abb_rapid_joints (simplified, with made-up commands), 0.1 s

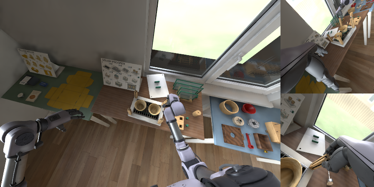R joints -9 4 111 -17 -62 37, 443 -336 1059, 14 2 -99, 85 -52 11, 17, tips 15 29 124, 22 61 125, 5 60 125, -12 42 56, -28 40 51. L joints 6 51 121 78 -82 -31, 435 339 1214, 0 0 -100, -50 87 0, 96, tips 15 12 123, 26 -105 124, 5 -106 125, -16 -106 122, -40 -102 103. Torso joints 709. Base. Head -17 63. Camera 220 -19 1802, 43 -13 -89, -30 -95 0
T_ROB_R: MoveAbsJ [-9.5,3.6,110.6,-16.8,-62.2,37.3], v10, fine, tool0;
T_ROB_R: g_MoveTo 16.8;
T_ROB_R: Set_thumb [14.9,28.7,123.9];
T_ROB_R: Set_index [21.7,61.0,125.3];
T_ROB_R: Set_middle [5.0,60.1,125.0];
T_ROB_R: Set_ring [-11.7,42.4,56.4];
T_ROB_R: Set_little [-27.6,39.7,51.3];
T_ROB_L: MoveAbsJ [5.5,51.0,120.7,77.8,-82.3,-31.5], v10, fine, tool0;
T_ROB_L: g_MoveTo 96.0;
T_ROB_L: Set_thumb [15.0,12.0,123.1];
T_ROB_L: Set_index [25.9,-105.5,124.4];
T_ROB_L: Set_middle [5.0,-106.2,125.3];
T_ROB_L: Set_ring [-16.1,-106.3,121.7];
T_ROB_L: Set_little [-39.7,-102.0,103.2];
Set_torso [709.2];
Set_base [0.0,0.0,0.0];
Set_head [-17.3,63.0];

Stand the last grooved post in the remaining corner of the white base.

T_ROB_R: MoveAbsJ [-6.6,3.1,108.8,-16.6,-65.7,35.5], v150, fine, tool0;
T_ROB_R: g_MoveTo 2.2;
T_ROB_R: Set_thumb [21.0,70.9,101.3];
T_ROB_R: Set_index [19.7,37.0,114.8];
T_ROB_R: Set_middle [5.0,38.3,112.6];
T_ROB_R: Set_ring [-11.5,41.6,56.9];
T_ROB_R: Set_little [-27.4,39.7,51.2];
T_ROB_L: MoveAbsJ [5.5,51.1,120.7,77.8,-82.2,-31.5], v10, fine, tool0;
T_ROB_L: Set_thumb [15.0,11.9,123.1];
T_ROB_L: Set_index [25.9,-105.4,124.4];
Set_base [0.1,0.2,0.0];
Set_head [-17.1,63.0];
